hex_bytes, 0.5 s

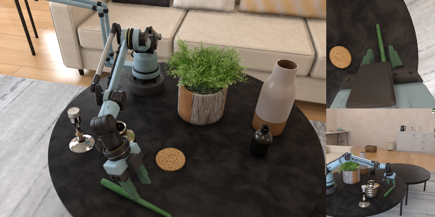R -65 662 462, 38 90 -21, -49 0 -87, 46. Camera 1159, 0 63 77, 100 0 0

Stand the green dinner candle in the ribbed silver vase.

90A7EF92A8028227EE81A
